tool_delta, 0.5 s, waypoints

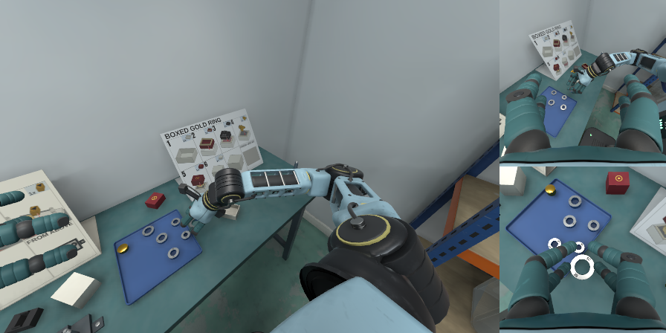R -184 457 307, -61 78 12, 19 0 98, 14, tips 19 -15 129, 19 15 129, -19 25 131, -19 -26 131. L -254 173 109, 43 39 81, 90 -18 -39, 112, tips 19 66 131, 19 -66 131, -19 -66 131, -19 66 131. Base. Camera 563, 0 63 78, 100 0 0

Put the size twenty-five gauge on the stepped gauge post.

R412653394468499541500t500500500i500500500m500491498r500509498 L500500500500500500500
